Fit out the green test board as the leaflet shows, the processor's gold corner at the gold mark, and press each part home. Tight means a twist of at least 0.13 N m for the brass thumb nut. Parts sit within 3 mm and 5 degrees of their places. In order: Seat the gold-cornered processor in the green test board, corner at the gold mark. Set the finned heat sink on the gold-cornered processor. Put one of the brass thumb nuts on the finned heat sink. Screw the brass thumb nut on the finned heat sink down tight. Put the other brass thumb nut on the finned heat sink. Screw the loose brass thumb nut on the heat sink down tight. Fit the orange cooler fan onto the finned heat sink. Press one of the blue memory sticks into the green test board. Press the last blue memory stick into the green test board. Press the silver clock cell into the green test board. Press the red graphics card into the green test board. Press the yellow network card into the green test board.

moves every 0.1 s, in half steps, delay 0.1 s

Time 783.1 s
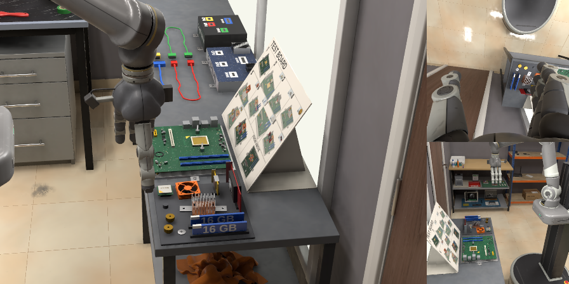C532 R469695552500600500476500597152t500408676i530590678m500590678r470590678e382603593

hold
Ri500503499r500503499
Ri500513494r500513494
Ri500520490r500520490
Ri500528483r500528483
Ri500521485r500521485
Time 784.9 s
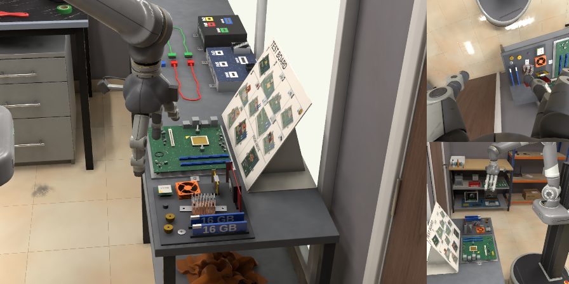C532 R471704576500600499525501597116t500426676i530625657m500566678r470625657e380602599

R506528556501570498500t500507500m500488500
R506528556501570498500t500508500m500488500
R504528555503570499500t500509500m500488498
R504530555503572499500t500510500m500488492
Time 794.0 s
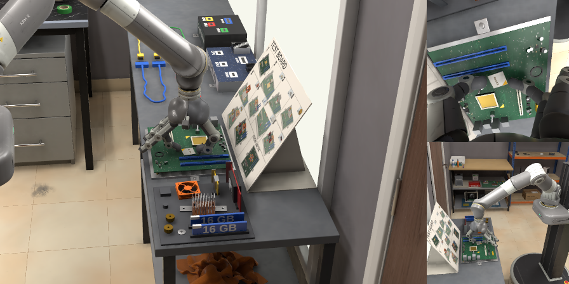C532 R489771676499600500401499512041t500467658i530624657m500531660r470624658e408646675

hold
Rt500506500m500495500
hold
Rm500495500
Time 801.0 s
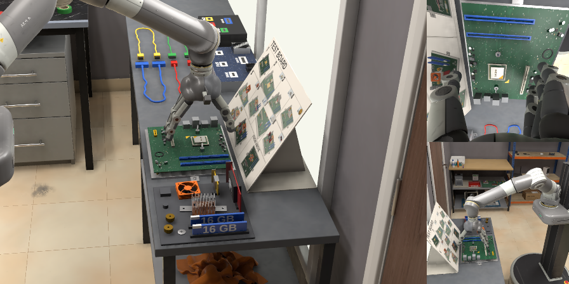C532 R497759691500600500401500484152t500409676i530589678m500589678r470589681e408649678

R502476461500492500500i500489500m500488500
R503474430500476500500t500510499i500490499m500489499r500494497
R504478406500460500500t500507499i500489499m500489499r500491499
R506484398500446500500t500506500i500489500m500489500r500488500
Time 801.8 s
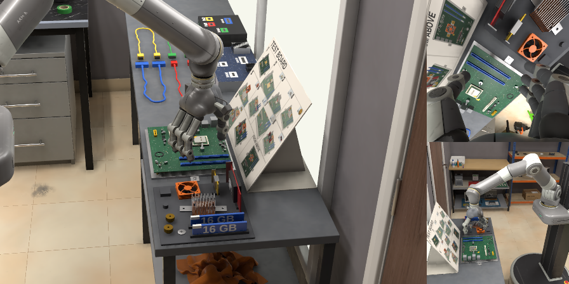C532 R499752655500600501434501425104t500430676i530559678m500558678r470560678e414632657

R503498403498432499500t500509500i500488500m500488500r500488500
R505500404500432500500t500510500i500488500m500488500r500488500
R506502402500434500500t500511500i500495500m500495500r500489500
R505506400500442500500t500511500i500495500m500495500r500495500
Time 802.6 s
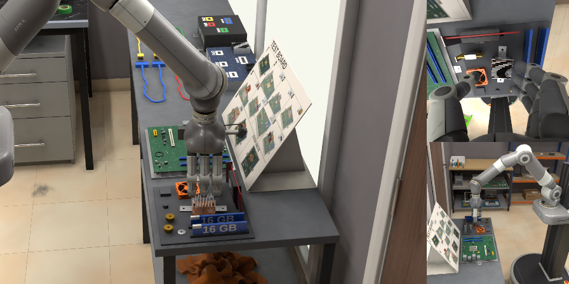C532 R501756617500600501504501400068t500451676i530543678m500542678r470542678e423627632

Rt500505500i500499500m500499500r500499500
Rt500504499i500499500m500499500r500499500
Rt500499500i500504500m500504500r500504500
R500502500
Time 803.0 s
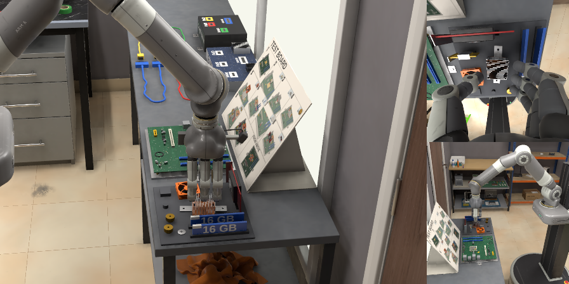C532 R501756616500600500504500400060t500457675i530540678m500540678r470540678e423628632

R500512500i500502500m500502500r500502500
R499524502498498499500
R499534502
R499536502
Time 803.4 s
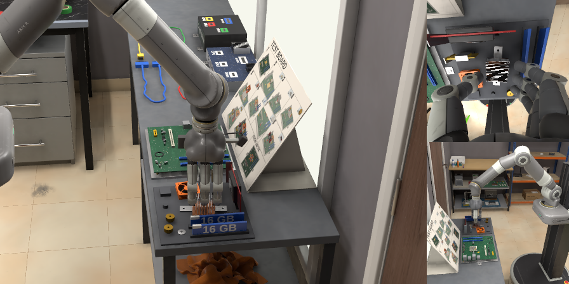C532 R501761616500600499505499400061t500457676i530542678m500542678r470542678e425630633

R498532499
R498524499
R499512502
hold
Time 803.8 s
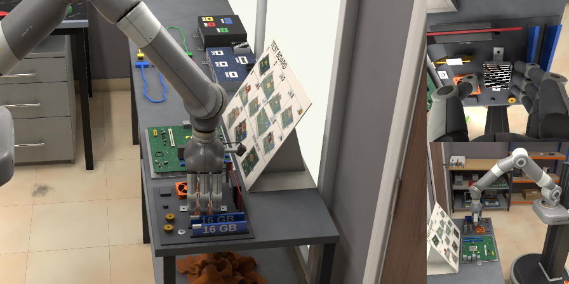C532 R500766616500600500505500400061t500457676i530542678m500542678r470542678e428632633

hold
Rt500504500i500496500m500496500r500496500
Rt500505500i500495500
Rm500495500r500495500
Rt500500501i500501500m500501500r500501500
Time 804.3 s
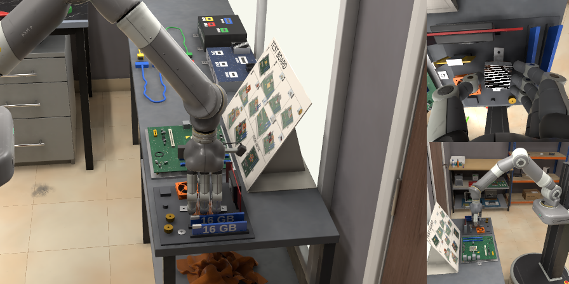C532 R501766616500600500505500400057t500459676i530539678m500539678r470539678e428632633

Rt500506499i500497500m500497500r500498500
Rt500514497i500493499m500494499r500494499
Rt500520495i500490498m500490498r500490498
Ri500490498
Rt500519495i500488498m500489498r500489498
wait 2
R500478500
R499454502
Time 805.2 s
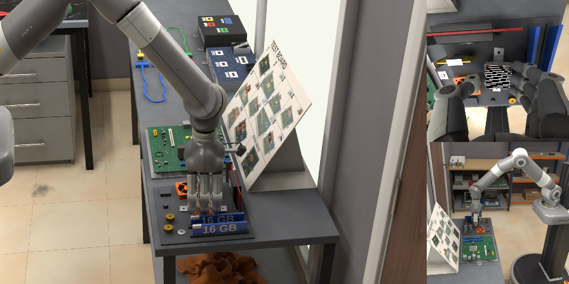C532 R501766616500600499505499400052t500462675i530537678m500537678r470537678e427631633

R498430513500506500500
R498418530500512500500
R499420564500530500500
R496434594500548500500
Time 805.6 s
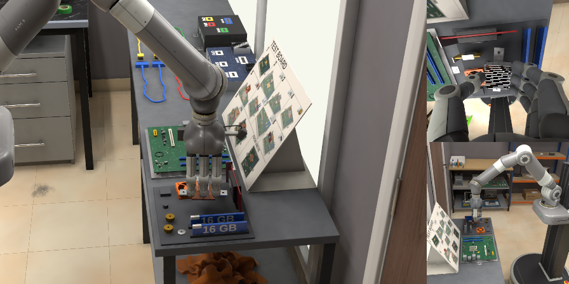C532 R500752619501600500500500400052t500462675i530537678m500537678r470537678e421626634

R495454609500558500500
R495470609499564502500
R495482609501568503500
R496488612502570501500
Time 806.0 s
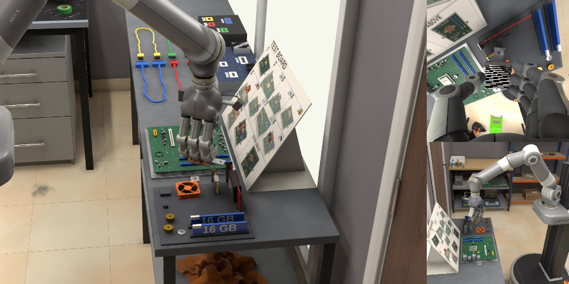C532 R499741641501600499458499409052t500462675i530537678m500537678r470537678e412625647

R495496609500568500500
R495504609500568500500
R496514612500568500500
R496522612501564498500
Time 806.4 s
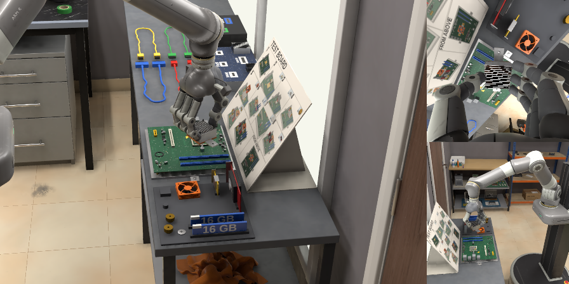C532 R498740666500600499418499443052t500462675i530537678m500537678r470537678e408632661

R496536603501552498500
R495546587500538500500
R498550557500522500500
R499544529
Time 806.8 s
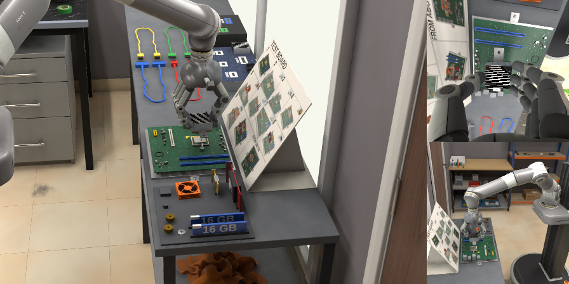C532 R497749690499600499402499482052t500462675i530537678m500537678r470537678e406646677

R499524506503502499500
hold
hold
hold
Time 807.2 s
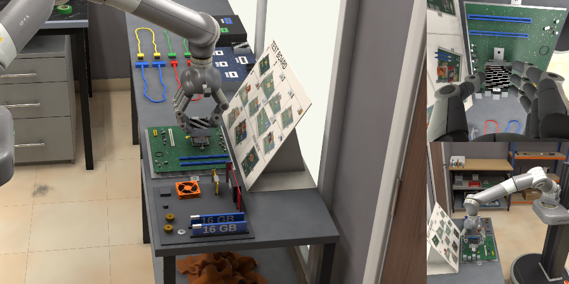C532 R497754693500600499401500485052t500462675i530537678m500537678r470537678e407648677

hold
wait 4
R502498501
R502500501499500502500
R502502501
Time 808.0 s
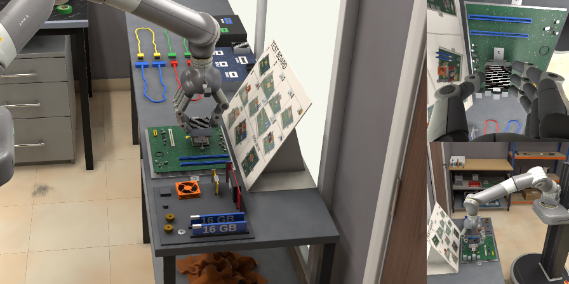C532 R497754693499600499401499484052t500462675i530537678m500537678r470537678e407648677

R502504501
R500504500
R500506500
R500508500
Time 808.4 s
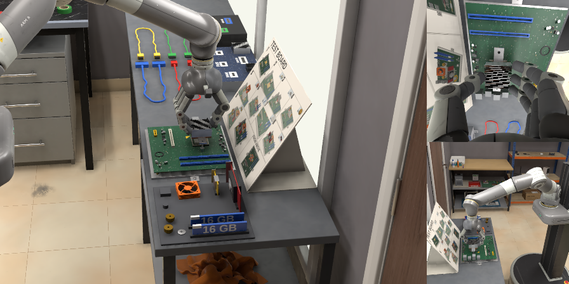C532 R497756693499600499401499484052t500462675i530537678m500537678r470537678e408649678

R498510499
R498508499
R500508500
R500508500
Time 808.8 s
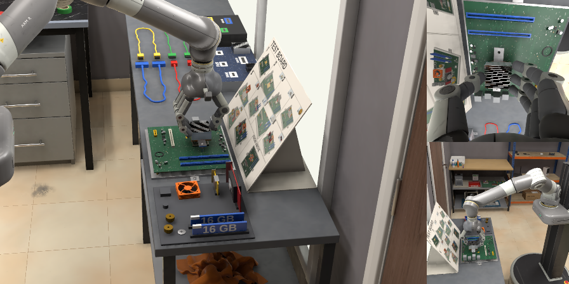C532 R497758693499600499401499484052t500462675i530537678m500537678r470537678e408650678

R500508500
R500508500
R500508500
R500506500
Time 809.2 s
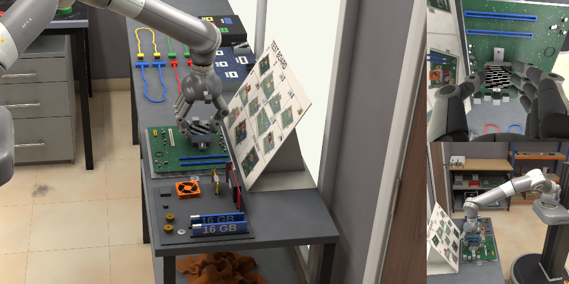C532 R497760693499600499401499484052t500462675i530537678m500537678r470537678e409651678

hold
hold
R500498500
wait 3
R500500500t500512498i500493499m500494499r500494499
Rt500502500i500499500m500499500r500499500
Rt500499500i500501500m500501500r500501500
Rt500498500i500503500m500503500r500503500
Rt500497500i500504500m500504500r500504500
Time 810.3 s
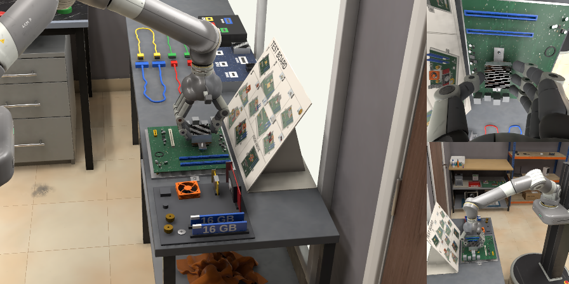C532 R497760693499600499401499484055t500460676i530539678m500539678r470538678e409651678

Ri500503500m500503500r500503500
Rm500501500r500501500
Rt500498500r500501500
R501496498
R499484497
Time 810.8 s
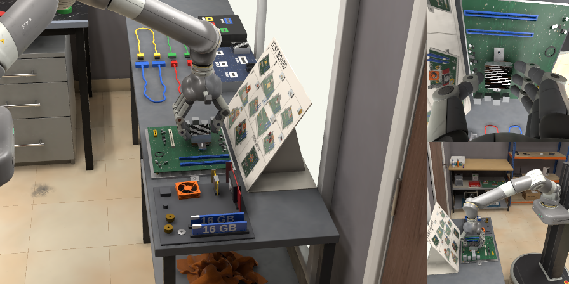C532 R497760693499600499401499484061t500457676i530542678m500541678r470541678e409651678

R498472499t500499500m500501500
R497466501
R500472500
R501486498
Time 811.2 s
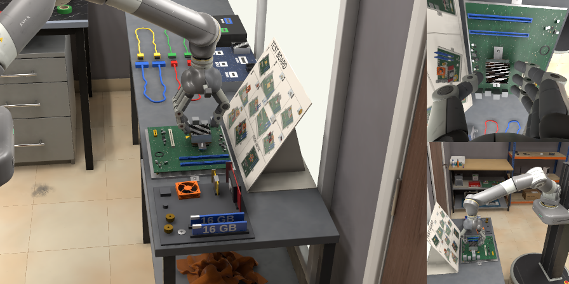C532 R497753693499600499401499484062t500456676i530542678m500542678r470542678e407648677

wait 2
Rt500498501i500503501m500501501r500503501
Rt500488504i500518502m500511503r500520503
Rt500471505i500541501m500528504r500543500
Rt500462501i500570484m500540500r500562488
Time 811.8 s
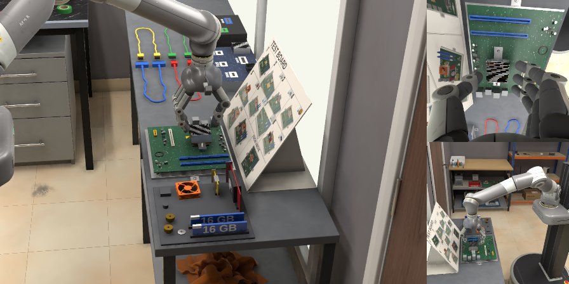C532 R497753693499600499401499484068t500453677i530547679m500545679r470547679e407648677

Rt500466498i500557482m500536497r500560479
Rm500522496r500533485
Rt500485496i500516489r500516489
Rt500492497i500510492r500506495
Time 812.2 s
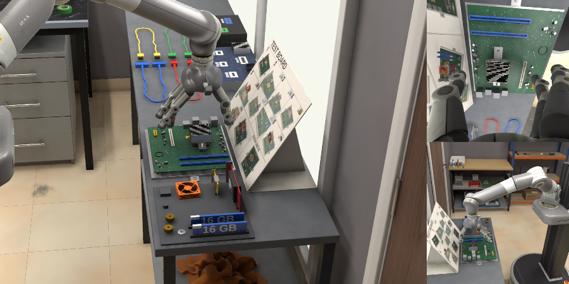C532 R497753693499600499401499484152t500413678i530616664m500589679r470617664e407648677

Rt500496498r500506495
R500500496t500505499m500494500r500509492
R497500483t500511500m500488500r500505495
R494498468t500511500m500489500
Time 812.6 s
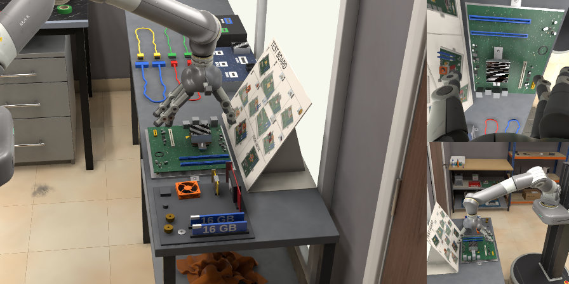C532 R497753692499600499401499484151t500412676i530624657m500586679r470622659e407647677

R491498455t500510499m500490499
R488500443t500507499m500490499
R487500431t500507499m500489499
R485500423498498499500t500506500m500488500
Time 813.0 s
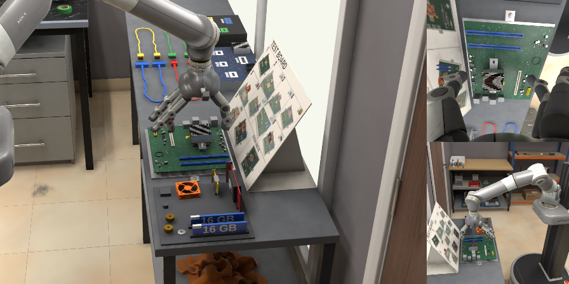C532 R495753683499600500401499484127t500423676i530624657m500573678r470624657e406643674

R484500420t500507500m500487500
R482500420500498500500t500508500m500487500
R485500419t500508500m500487500
R485500417499498502500t500509500m500487500
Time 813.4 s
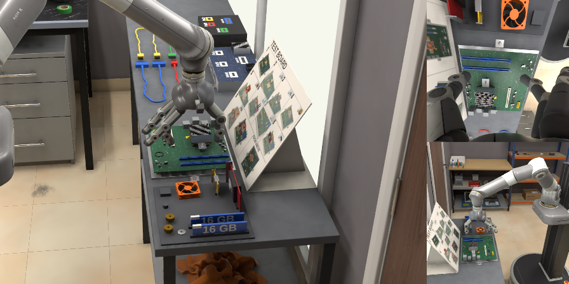C532 R491753663500600500402500483101t500431676i530624657m500556678r470625657e405635667

R483502418499496502500t500509500m500488501
R483502418t500510500m500488500
R485502419500498500500t500510500m500488500
R485504419500498500500t500510500m500488500
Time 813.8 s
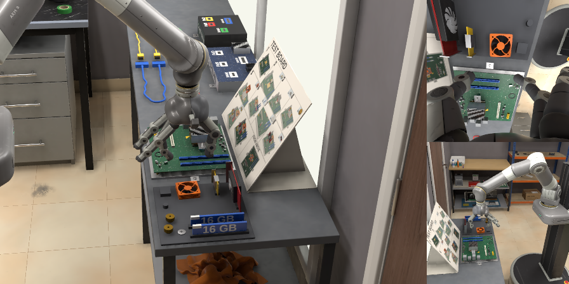C532 R488753645500600500402500480076t500441676i530624657m500541678r470625657e407630660

R485504419498496499500t500510500m500488500
R483504418t500511500m500489500
R483504418500498500500t500512500m500495500
R485506419t500512500m500496500
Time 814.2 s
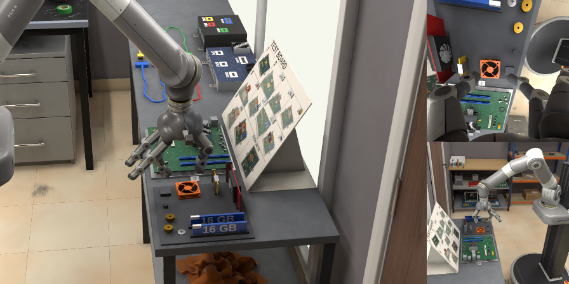C532 R484754627500600500402500478051t500453676i530624657m500527678r470625657e410626652

R485508421500498500500t500512500
R486510428t500513500
R487512440t500509500
R490514453t500507498i500499501m500488496r500498502
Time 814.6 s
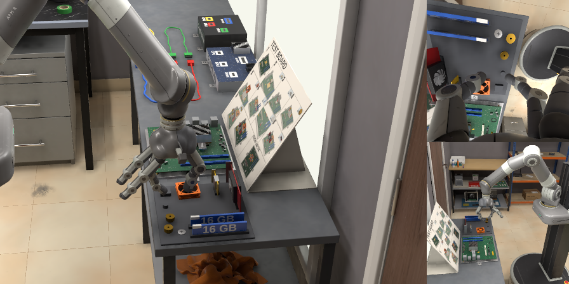C532 R481756610500600500403500477035t500467676i530624657m500525678r470625657e414625645

R492516467t500502500i500500499m500499500r500500501
R496514480t500506498i500499500m500494498r500499501
Rt500515496i500497502m500483494r500494505
R500500500t500502500i500503497m500504501r500501499
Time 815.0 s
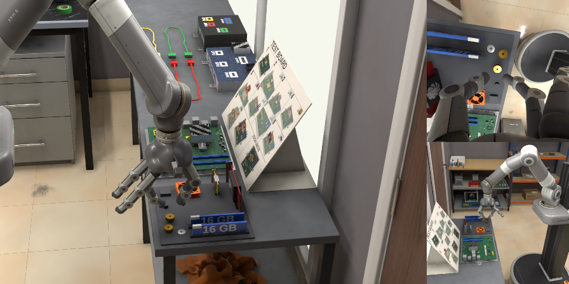C532 R480759603500600500403500477025t500471675i530621660m500520677r470624657e416626643

Ri500506495r500502498
hold
R500500500i500505496
Rt500499501i500503497
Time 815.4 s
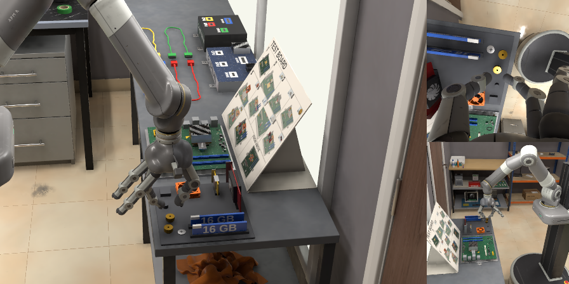C532 R480759603500600500403500477024t500474675i530622660m500522677r470624657e416626643

hold
R500502500
hold
hold
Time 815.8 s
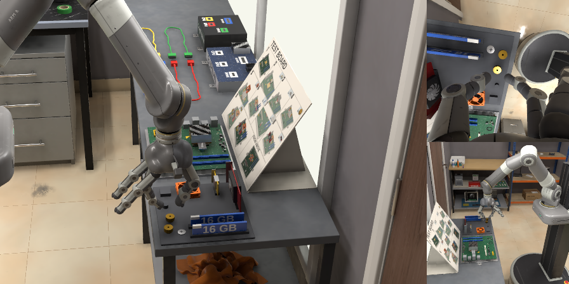C532 R480760603500600500403500477027t500473676i530625657m500524678r470624657e416626643

hold
R500520500
R502540501500498500500
R502546501
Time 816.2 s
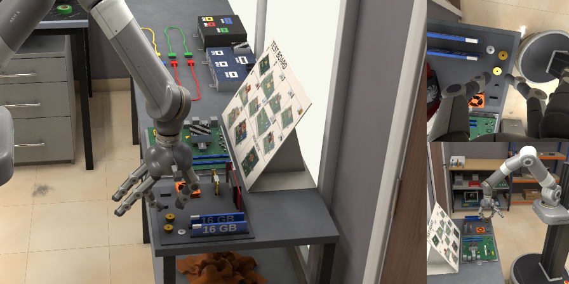C532 R480763604500600500403500477027t500473676i530625657m500524678r470624657e417627643

R500538500
R498522499
hold
hold
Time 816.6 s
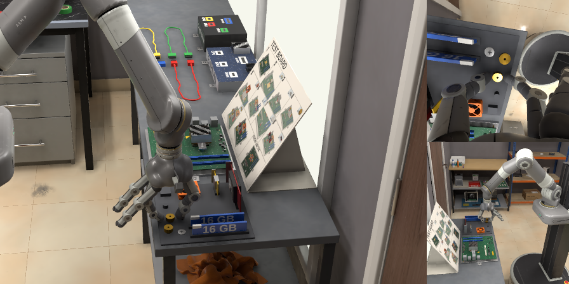C532 R480770604500600500403500476027t500473676i530625657m500524678r470624657e422631643

Rt500504500m500497500
Rt500505500m500496500
Rt500505500m500496500
Rt500505500m500496500
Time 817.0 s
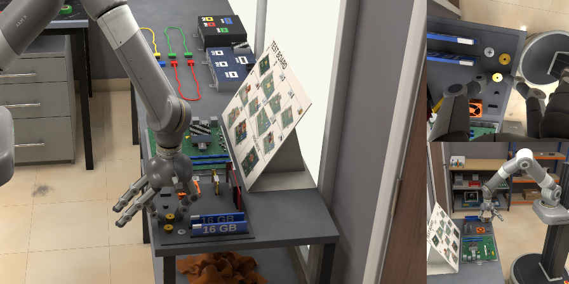C532 R480770604500600500403500476020t500477676i530625657m500520678r470624657e422631643

Rt500505500m500496500
Rt500501499i500499501m500498499
Rt500502499i500495504m500497499r500496504
Ri500493506r500495504
